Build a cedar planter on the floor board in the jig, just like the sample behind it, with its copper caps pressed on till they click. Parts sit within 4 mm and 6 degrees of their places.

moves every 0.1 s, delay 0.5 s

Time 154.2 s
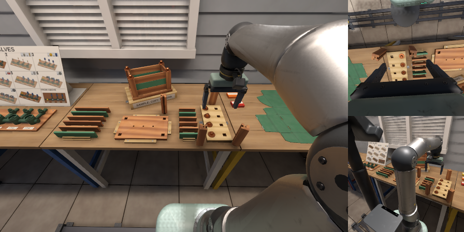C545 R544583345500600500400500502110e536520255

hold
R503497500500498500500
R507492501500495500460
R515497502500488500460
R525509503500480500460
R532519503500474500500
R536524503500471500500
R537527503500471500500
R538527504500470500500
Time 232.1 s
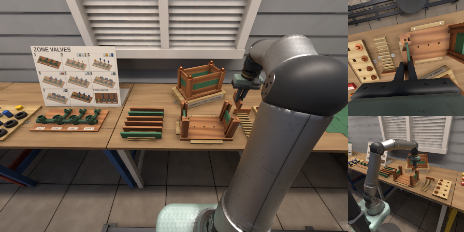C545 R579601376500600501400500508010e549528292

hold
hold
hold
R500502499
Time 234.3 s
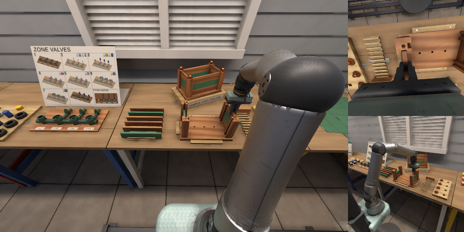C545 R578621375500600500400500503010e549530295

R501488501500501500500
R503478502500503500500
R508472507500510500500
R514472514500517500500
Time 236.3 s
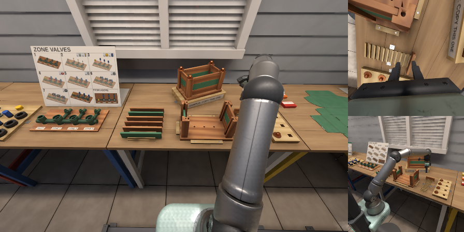C545 R606623403500600500472500596030e562555325

R500512500
R500505500
hold
R500501500
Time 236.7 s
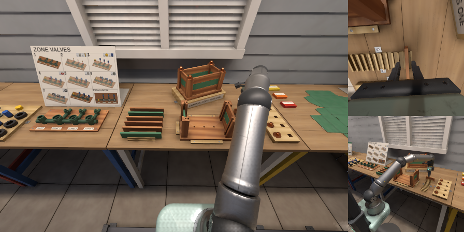C545 R613641410499600500501500600030e567569333

hold
hold
R500500500500500500470
hold
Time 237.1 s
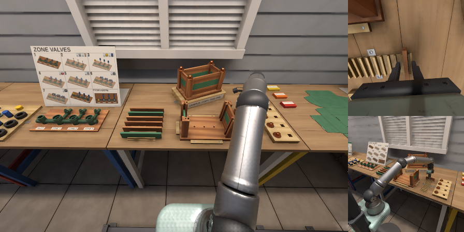C545 R614648410500600500503500600030e567571335

hold
hold
R500498500
R500488499
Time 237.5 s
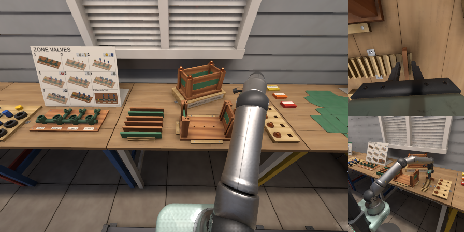C545 R614648410500600500503500600030e567571335

R499474498
R498459496
R496448493
R494442490500499501500
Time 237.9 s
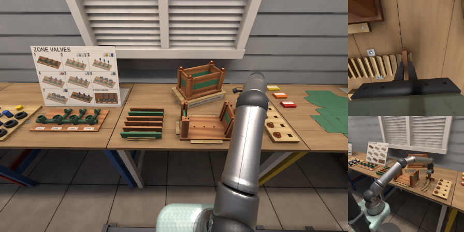C545 R614648410500600500503500600010e567571335

R489442489500497501500
R478449486499491500500
R465458484499485500500
R455470483500480500500
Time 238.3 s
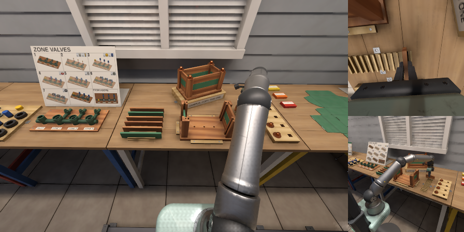C545 R613635409501600500503500600010e565565331

R451480483500477500500
R449487482499476500500
R449491483499476500500
R448495484500476500500
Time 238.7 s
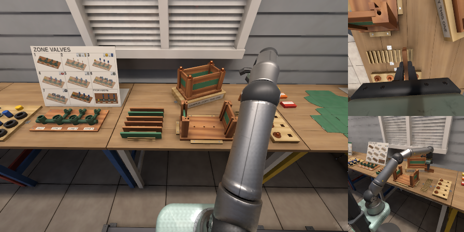C545 R607613404500600501496499600010e562556326

R448497484500476500500
R448499484499475500500
R448500484499475500500
R448501484500475500500
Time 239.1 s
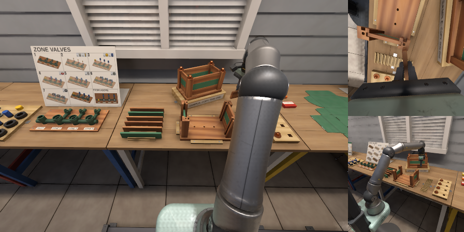C545 R587603397500600500463500593010e550541314

R447501485500475501500
R448501485499476500500
R448501485500476500500
R448501484500476500500
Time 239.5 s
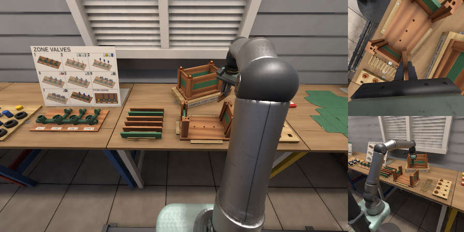C545 R564602390500600500432500573010e542533303

R451501485500477500500
R459503488500480501500
R471505491500485501500
R484509496499492500500
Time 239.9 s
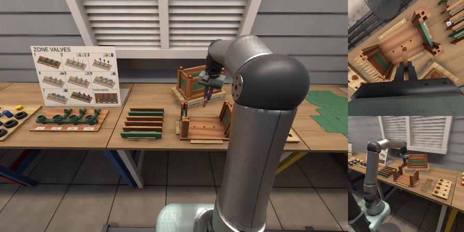C545 R541602383500600500409500542010e536528294

R494512499
R499510500
R500505500
R500502500
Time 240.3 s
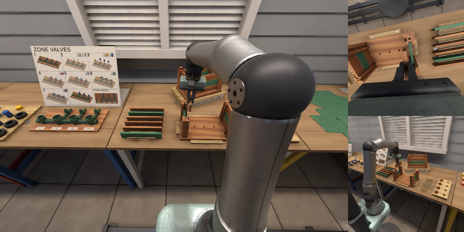C545 R520603377500600501400500509010e533526289

hold
hold
hold
hold
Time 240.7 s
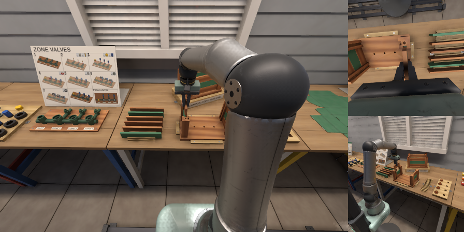C545 R515607376500600500400500502010e531527290

R501501500
R501503500
R501508500
R500512500
R500509500
hold
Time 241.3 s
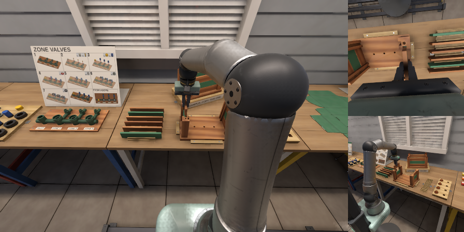C545 R515608376500600500400500502010e531527290

R500500500
hold
R500502500
R500511500
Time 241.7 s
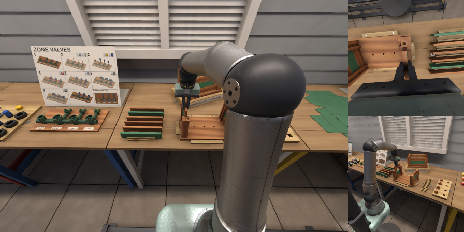C545 R516612376500600500400500502010e531527291

R500520500
R500522500
R500519500
R500512500
R500505500500500500520
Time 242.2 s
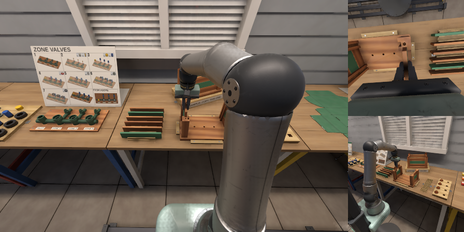C545 R516613376500600500400500502010e531527291

R500501500
hold
hold
R500498500
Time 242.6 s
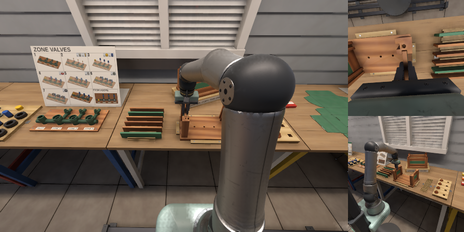C545 R516622376500600500400500502010e531528294

R499488500500499500500
R496478500501497500500
R488473499501491500500
R479474498500484500500
R470486497499478500500
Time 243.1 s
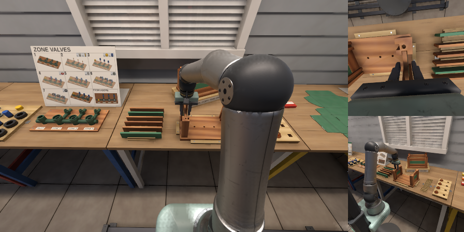C545 R516622376500600500400500502030e531528294

R463499497499473500500
R460510497500472500500
R461516497500472500500
R462520497500472500500
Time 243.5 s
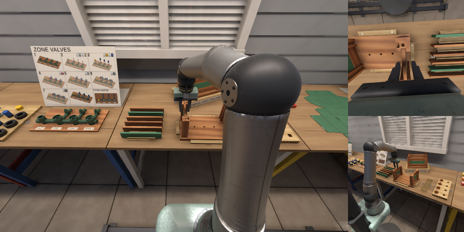C545 R513614376500600501400500496030e531527291

R462523498500472500500
R462523497500472500500
R462523497500472501500
R462523497500472501500
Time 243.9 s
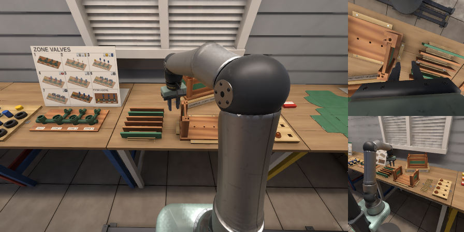C545 R498612375500600500409500459030e528528293

R462523497500472500500
R462523497500472500500
R463524497501473500500
R470528497501478500500
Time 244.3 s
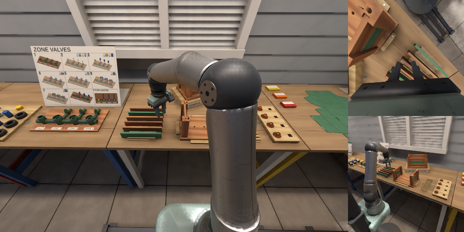C545 R481622374500600500434500424030e523532300

R477532498500484500500
R488528500500492501500
R496521500
R501512499500500500500
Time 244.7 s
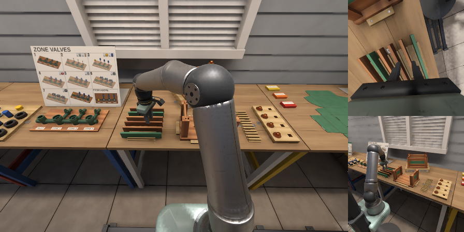C545 R464632373500600500472500404030e517538308

R501506500
hold
R500500500
hold
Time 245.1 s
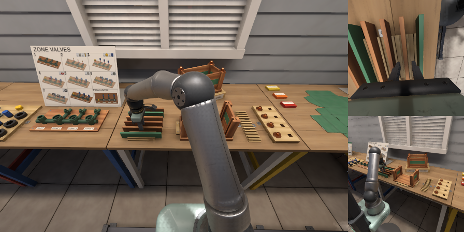C545 R454645372500600500497500400030e511545314

R500500500
hold
hold
hold
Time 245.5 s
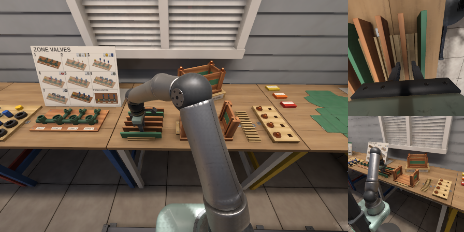C545 R454648372500600500497500400030e510546316

R501500500
hold
hold
hold
R500500500500500500470
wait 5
R500493500
